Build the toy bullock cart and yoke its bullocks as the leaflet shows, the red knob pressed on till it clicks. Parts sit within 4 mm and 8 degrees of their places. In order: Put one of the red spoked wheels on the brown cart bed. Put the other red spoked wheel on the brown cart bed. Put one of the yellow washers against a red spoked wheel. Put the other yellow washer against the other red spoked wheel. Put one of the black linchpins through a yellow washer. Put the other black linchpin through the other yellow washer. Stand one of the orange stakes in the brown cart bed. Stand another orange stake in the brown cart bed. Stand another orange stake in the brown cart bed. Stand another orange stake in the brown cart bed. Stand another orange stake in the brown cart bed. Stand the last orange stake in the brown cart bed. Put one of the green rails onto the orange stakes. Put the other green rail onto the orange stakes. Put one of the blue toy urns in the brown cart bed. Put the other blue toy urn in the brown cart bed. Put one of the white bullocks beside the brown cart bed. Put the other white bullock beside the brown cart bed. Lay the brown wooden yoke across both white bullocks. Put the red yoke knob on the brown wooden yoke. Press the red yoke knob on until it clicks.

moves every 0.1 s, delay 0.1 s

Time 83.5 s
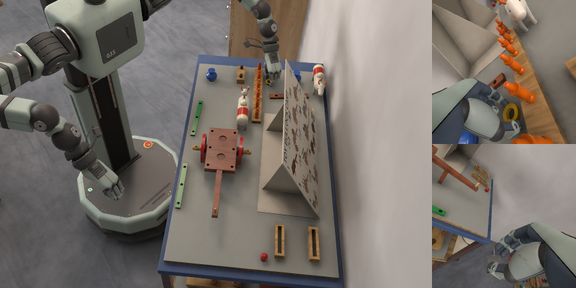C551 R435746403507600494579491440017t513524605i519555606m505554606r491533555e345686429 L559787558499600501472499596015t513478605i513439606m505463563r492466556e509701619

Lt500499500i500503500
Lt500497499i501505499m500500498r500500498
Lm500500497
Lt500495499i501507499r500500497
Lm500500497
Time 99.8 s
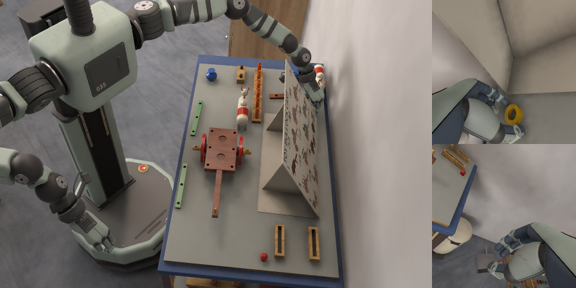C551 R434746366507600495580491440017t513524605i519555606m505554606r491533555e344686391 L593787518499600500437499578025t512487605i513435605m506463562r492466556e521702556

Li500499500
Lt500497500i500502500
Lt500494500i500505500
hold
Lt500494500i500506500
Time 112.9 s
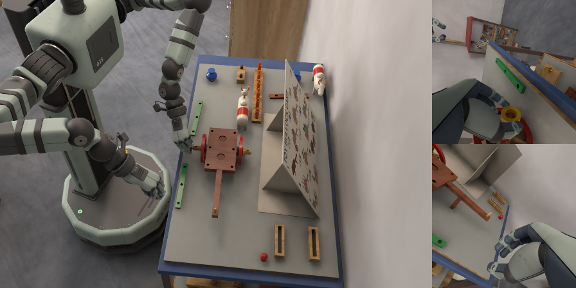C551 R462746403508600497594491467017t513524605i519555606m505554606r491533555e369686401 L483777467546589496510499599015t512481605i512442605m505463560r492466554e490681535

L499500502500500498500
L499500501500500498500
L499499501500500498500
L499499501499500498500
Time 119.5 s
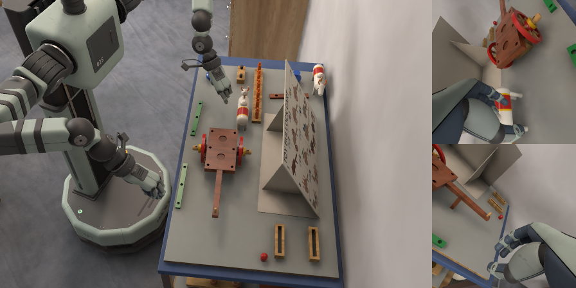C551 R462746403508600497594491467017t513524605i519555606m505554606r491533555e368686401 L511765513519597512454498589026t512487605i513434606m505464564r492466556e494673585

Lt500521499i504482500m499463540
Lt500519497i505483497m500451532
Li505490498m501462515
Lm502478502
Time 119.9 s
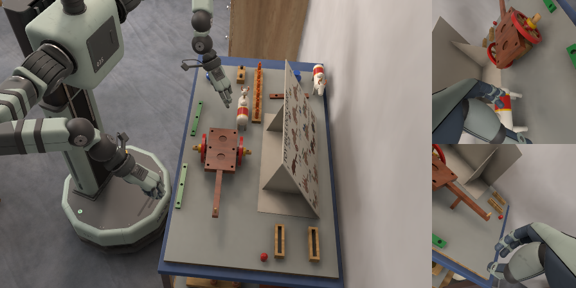C551 R462746403508600497594491467017t513524605i519555606m505554606r491533555e368686401 L511765513519597512454498589078t512508604i518414605m504420606r492466556e494673585

Lm501490500
Lm500494499
hold
hold
hold
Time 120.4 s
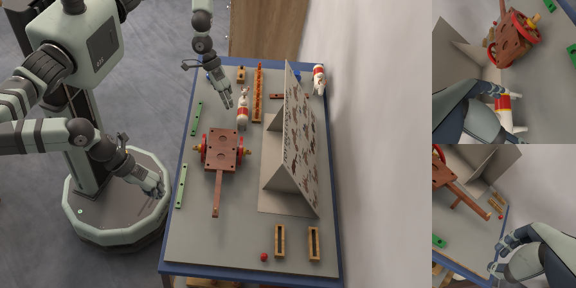C551 R462746403508600497594491467017t513524605i519555606m505554606r491533555e368686401 L511765513519597512454498589081t512510603i520411604m505410605r492466556e494673585

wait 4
L497496507499497501500t500491502i500506501m500504500
L495493516498495502500t500488502i500509501m500507500
L492497530497491504500t500485501i500511500m500510500
L490504542496487506500t500487500i500510500m500511500
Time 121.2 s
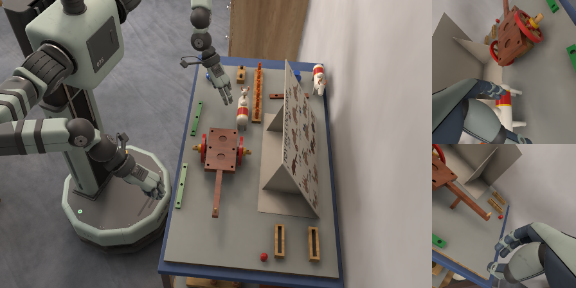C551 R462746403508600497594491467017t513524605i519555606m505554606r491533555e368686401 L509764519515598511447499585069t512500605i520420605m505417605r492466556e492673591

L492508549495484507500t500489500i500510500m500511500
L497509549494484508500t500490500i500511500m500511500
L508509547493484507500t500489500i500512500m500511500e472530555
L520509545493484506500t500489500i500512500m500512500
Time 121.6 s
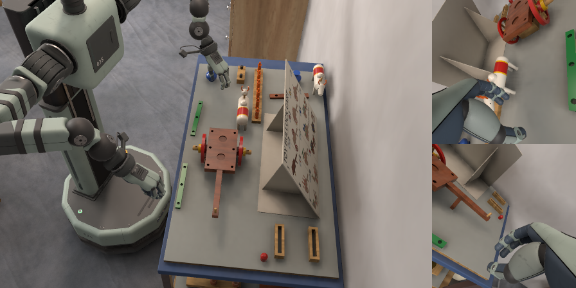C551 R462746403508600497594491467017t513524605i519555606m505554606r491533555e368686401 L508767538503600505430499571042t512487605i520433605m505430605r492466556e483682614

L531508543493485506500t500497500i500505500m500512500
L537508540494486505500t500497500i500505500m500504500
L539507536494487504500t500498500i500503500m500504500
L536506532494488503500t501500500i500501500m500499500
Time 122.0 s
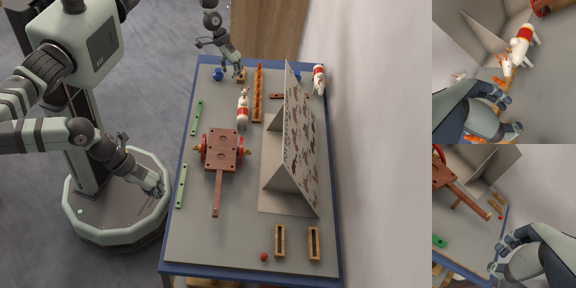C551 R462746403508600497594491467017t513524605i519555606m505554606r491533555e369686401 L523771554495600495417499555028t512481605i520441605m505440605r492466556e474691625

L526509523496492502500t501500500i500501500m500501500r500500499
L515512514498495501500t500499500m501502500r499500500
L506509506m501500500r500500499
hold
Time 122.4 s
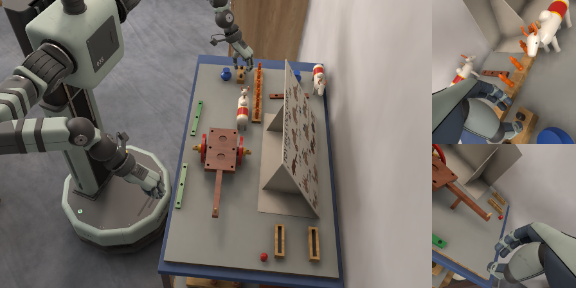C551 R462746403508600497594491467017t513524605i519555606m505554606r491533555e369686401 L531775560493599490412499548026t513480605i520442605m506441605r491466555e474693626

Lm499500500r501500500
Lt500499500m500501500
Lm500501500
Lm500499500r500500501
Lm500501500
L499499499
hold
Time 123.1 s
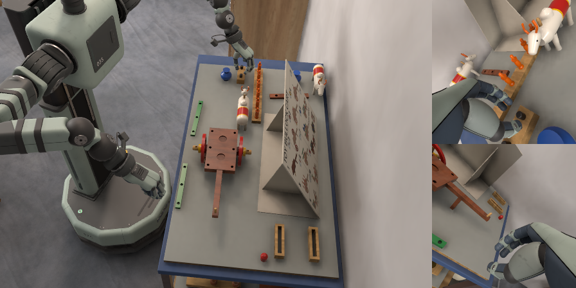C551 R462746403508600497594491467017t513524605i519555606m505554606r491533555e369686401 L531775560493599490412499548025t513479605i520442605m505441605r492466556e474693626

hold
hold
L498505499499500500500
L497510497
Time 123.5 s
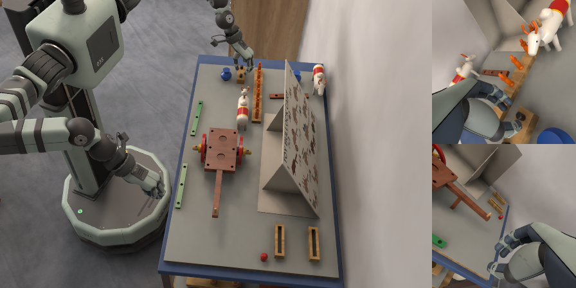C551 R462746403508600497594491467017t513524605i519555606m505554606r491533555e369686401 L531775560494599490412499548025t513479605i520442605m505442605r492466556e474693625

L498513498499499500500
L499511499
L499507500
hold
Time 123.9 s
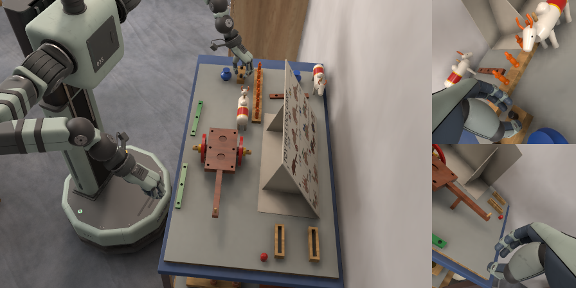C551 R462746403508600497594491467017t513524605i519555606m505554606r491533555e369686401 L531780559493599489412499547024t513479605i520442605m505442605r492466556e476693624

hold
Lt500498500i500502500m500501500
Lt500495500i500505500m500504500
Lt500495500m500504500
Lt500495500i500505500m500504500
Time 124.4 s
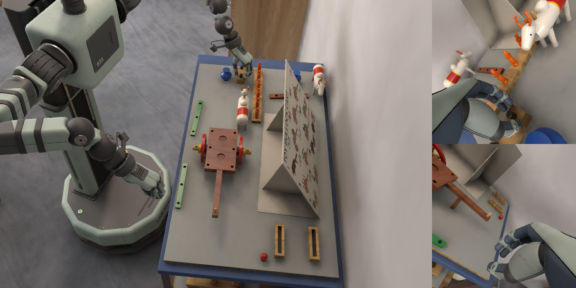C551 R462746403508600497594491467017t513524605i519555606m505554606r491533555e369686401 L531780559493599489412499547019t513476605i520445605m505444605r492466556e476693624

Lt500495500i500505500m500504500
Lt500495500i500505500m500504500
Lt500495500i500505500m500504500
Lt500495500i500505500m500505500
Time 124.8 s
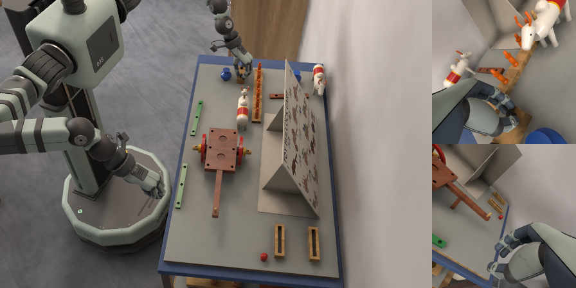C551 R462746403508600497594491467017t513524605i519555606m505554606r491533555e369686401 L531780559493599489412499547009t513471605i520451605m505449605r492466556e476693624

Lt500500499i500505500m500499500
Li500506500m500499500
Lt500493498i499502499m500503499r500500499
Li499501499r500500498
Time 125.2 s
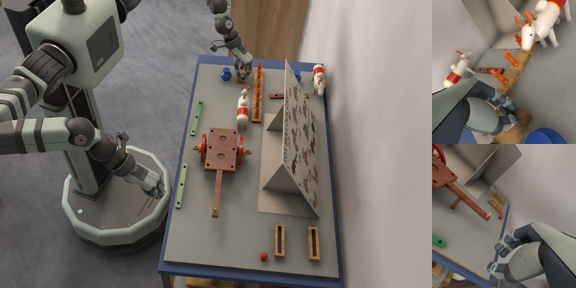C551 R462746403508600497594491467017t513524605i519555606m505554606r491533555e369686401 L531780559493599489412499547006t513471604i521455606m505449605r492466556e476693624

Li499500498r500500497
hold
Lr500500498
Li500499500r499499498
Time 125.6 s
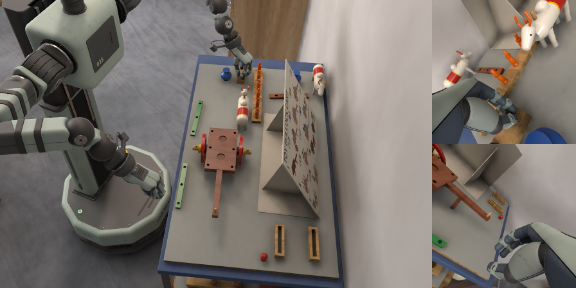C551 R462746403508600497594491467017t513524605i519555606m505554606r491533555e369686401 L530780559493599489412499547004t513469605i519456605m506450606r492466553e476693624

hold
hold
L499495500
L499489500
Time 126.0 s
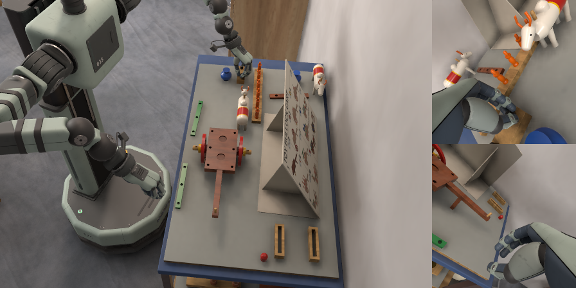C551 R462746403508600497594491467017t513524605i519555606m505554606r491533555e369686401 L531780559493599489412499547004t513469605i520455605m506450606r491465551e476693624

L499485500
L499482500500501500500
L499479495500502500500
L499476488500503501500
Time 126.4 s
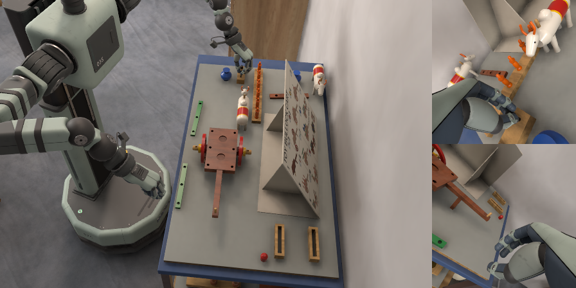C551 R462746403508600497594491467017t513524605i519555606m505554606r491533555e369686401 L531774559493599489412499548004t513469605i520455605m506449606r491465551e474692625

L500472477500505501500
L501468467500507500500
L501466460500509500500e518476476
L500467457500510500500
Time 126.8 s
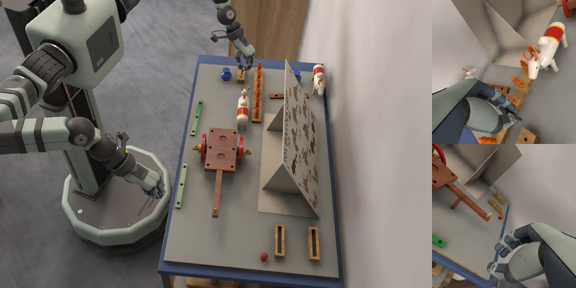C551 R462746403508600497594491466017t513524605i519555606m505554606r491533555e369686401 L531762548492599490416499555004t513469605i520455605m506449606r491465551e479683619

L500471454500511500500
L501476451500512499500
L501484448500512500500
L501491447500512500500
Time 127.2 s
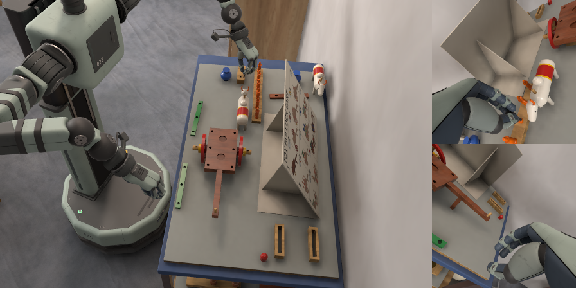C551 R462746403508600497594491467017t513524605i519555606m505554606r491533555e369686401 L531751529491599492426499568004t513469605i520455605m506449606r491465551e487674603

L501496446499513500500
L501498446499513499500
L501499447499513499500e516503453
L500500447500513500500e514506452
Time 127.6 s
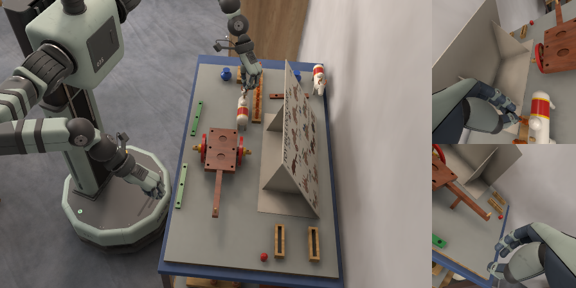C551 R462746403508600497594491466017t513524605i519555606m505554606r491533555e368686401 L531750506489599493440499580004t513469605i520455605m506449606r491465551e493672584

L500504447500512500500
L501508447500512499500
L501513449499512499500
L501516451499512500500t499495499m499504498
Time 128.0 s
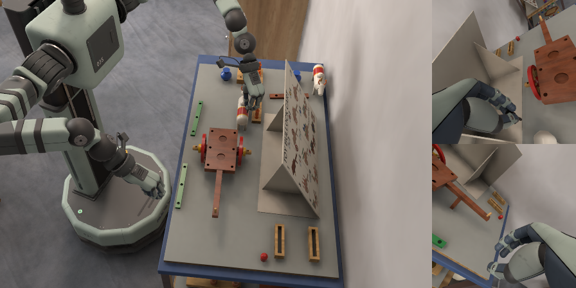C551 R462746403508600497594491466017t513524605i519555606m505554606r491533555e368686401 L531753484488599496455498589004t513469605i520455605m506449606r491465551e497676563

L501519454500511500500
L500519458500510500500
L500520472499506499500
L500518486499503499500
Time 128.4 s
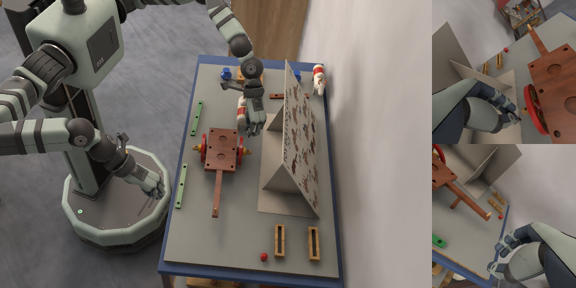C551 R462746403508600497594491466017t513524605i519555606m505554606r491533555e368686401 L531761465487599498470498595004t513469605i520455605m505449606r491465551e495686545

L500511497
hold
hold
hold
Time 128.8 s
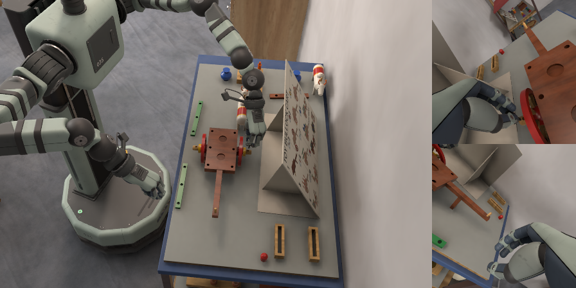C551 R462746403508600497594491467017t513524605i519555606m505554606r491533555e368686401 L531765462487599497471499596004t513469605i520455605m505449606r491465551e495689543

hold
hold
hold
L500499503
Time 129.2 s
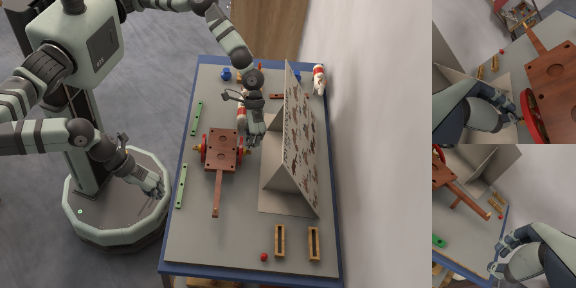C551 R462746403508600497594491466017t513524605i519555606m505554606r491533555e368686401 L531765462487599497471499596004t513469605i520455605m505449606r491465551e495689543

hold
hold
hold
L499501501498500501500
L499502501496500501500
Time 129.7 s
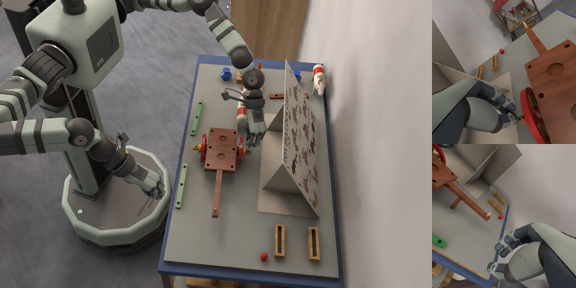C551 R462746403508600497594491467017t513524605i519555606m505554606r491533555e368686401 L531765463487599497471499596004t513469605i520455605m505449606r491465551e496689543

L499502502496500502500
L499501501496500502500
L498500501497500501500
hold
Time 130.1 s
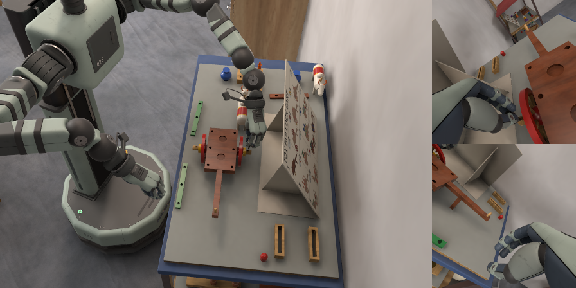C551 R462746403508600497594491467017t513524605i519555606m505554606r491533555e368686401 L531766462484598492471503596004t513469605i520455605m505449606r491465551e497691546

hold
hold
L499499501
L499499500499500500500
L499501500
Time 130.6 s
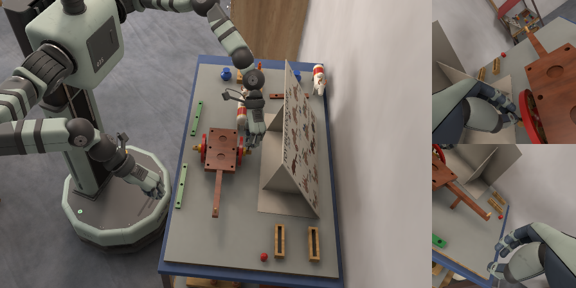C551 R462746403508600497594491466017t513524605i519555606m505554606r491533555e368686401 L531766462485598491471504596004t513469605i520455605m505449606r491465551e497691546

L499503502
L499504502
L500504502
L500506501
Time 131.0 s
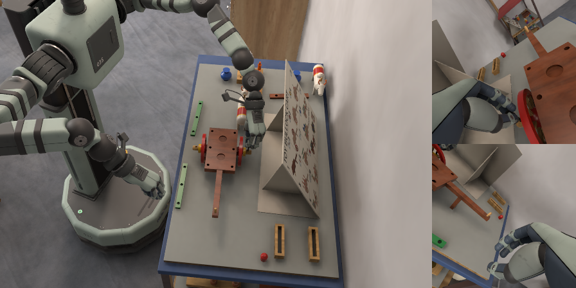C551 R462746403508600497594491467017t513524605i519555606m505554606r491533555e368686401 L531767462485598490471505595004t513469605i520455605m505449606r491465551e497692546

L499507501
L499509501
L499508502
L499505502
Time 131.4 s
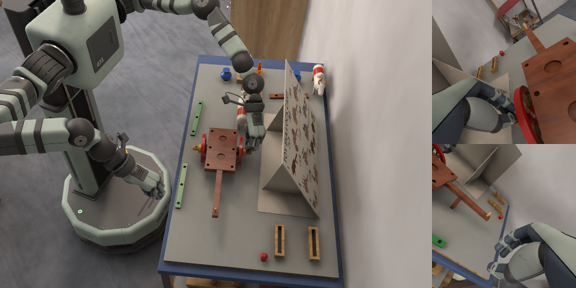C551 R462746403508600497594491467017t513524605i519555606m505554606r491533555e368686401 L531771462484598490471505596004t513469605i520455605m505449606r491465551e497695545

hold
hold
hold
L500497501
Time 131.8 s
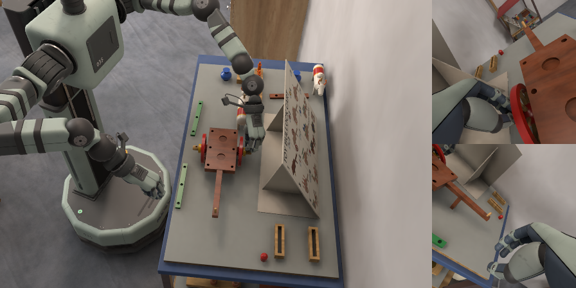C551 R462746403508600497594491467017t513524605i519555606m505554606r491533555e368686401 L531771462485598490471505595004t513469605i520455605m505450606r491465551e497695545

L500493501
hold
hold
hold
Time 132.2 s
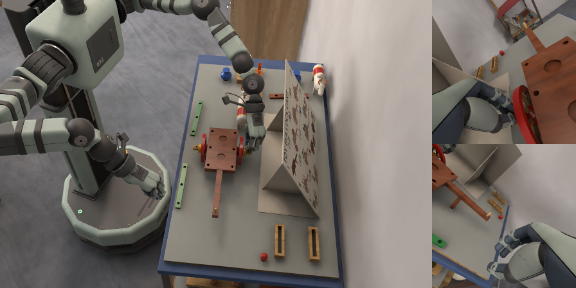C551 R462746403508600497594491467017t513524605i519555606m505554606r491533555e368686401 L531770462485598490471505595004t513469605i520455605m505449606r491465551e497694545

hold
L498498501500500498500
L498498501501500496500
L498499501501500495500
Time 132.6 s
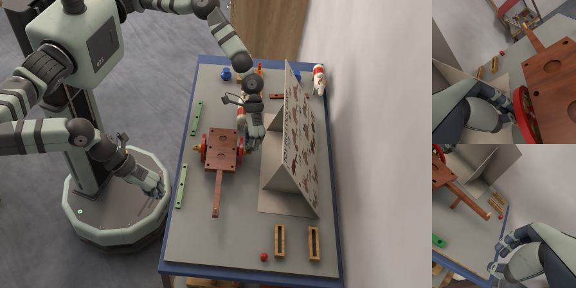C551 R462746403508600497594491467017t513524605i519555606m505554606r491533555e368686401 L531770462487599491471505595004t513469605i520455605m505449606r491465551e497693545

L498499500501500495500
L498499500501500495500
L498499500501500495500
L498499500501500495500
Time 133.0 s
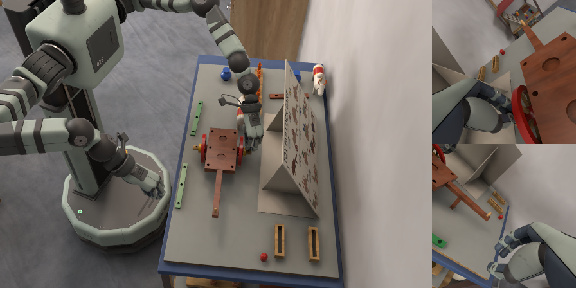C551 R462746403508600497594491466017t513524605i519555606m505554606r491533555e368686401 L531770462494600492471506596004t513469605i520455605m505449606r491465551e496691545

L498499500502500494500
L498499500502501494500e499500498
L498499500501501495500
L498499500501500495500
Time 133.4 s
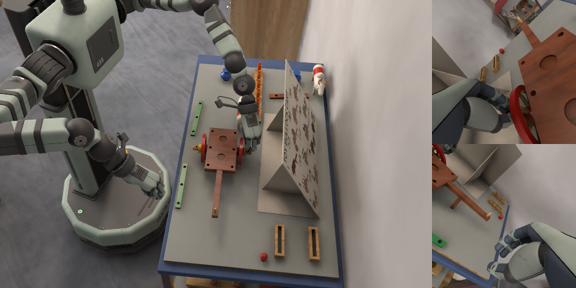C551 R462746403508600497594491466017t513524605i519555606m505554606r491533555e368686401 L530770461502600494472506596004t513469605i520455605m505449606r491465551e496690545

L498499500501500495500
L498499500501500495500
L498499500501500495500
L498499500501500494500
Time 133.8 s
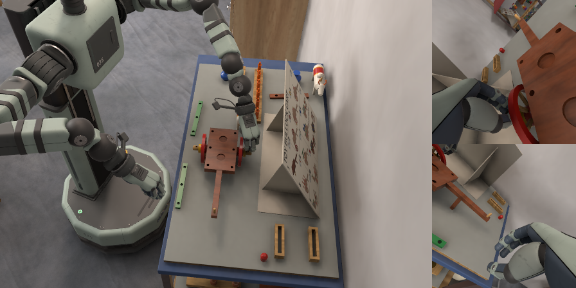C551 R462746403508600497594491467017t513524605i519555606m505554606r491533555e368686401 L530770461509600496473506596004t513469605i520455605m505449606r491465551e495688544

L498499500501500494500
L498499501501500495500
L498499500501500495500
L498500500502500495500
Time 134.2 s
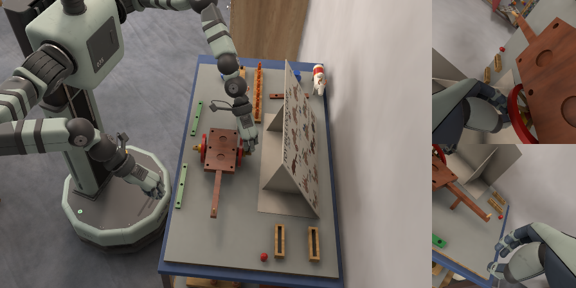C551 R462746403508600497594491467017t513524605i519555606m505554606r491533555e368686401 L530769460517599498473507596004t512469605i519455605m505449606r491465551e495686543

L498500500502500495500
L498500500501500495500
L498499501501500495500
L499499501
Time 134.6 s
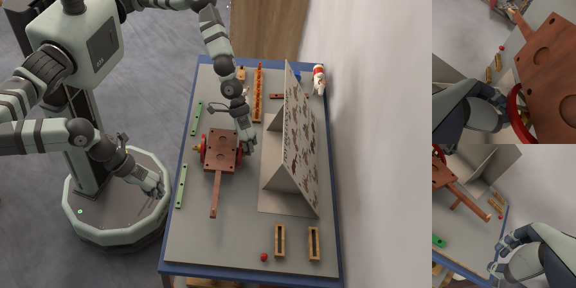C551 R462746403508600497594491466017t513524605i519555606m505554606r491533555e368686401 L530769460524597500474507596004t512469605i519455605m505449606r491465551e494685541

hold
hold
hold
L498501499
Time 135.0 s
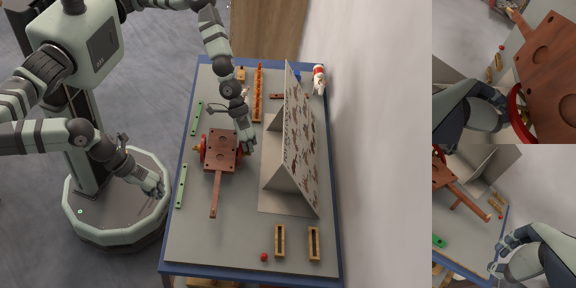C551 R462746403508600497594491466017t513524605i519555606m505554606r491533555e368686401 L530769460524597500474506596004t512469605i519455605m505449606r491465551e494685541

L498501496
L498501497501500500500
hold
hold
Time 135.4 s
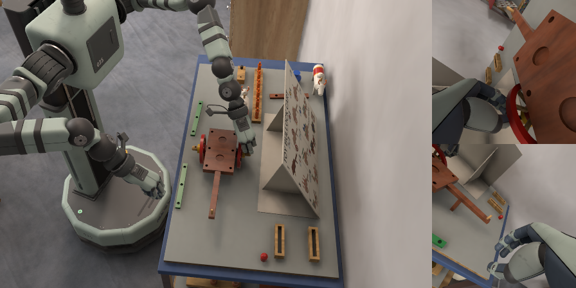C551 R462746403508600497594491467017t513524605i519555606m505554606r491533555e368686401 L529770459524597501474505596004t511468605i519455605m505449606r491465551e493685539

hold
L499501500
L499501499
L498501499501500500500
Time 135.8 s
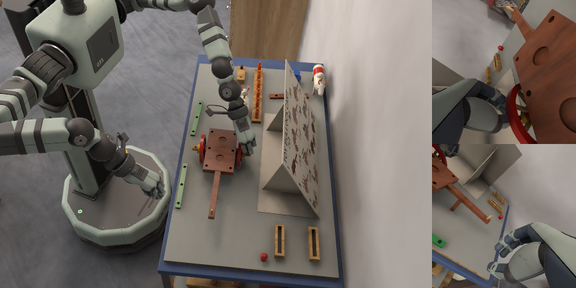C551 R462746403508600497594491467017t513524605i519555606m505554606r491533555e368686401 L529770458524597501474505596004t511468605i519455605m505449606r491465551e493686539

hold
hold
hold
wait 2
L499502501t502495498
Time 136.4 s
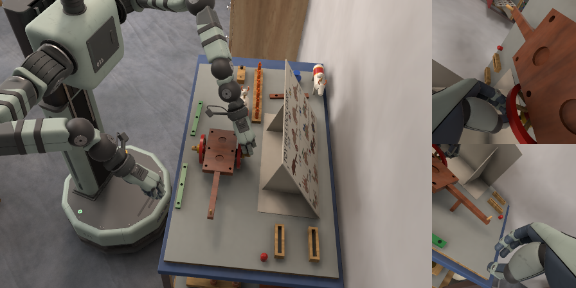C551 R462746403508600497594491466017t513524605i519555606m505554606r491533555e368686401 L529770458524597502474504596004t511468605i519455605m505449606r491465551e493686538

L499504501
L499505501
L499506502
L499506502
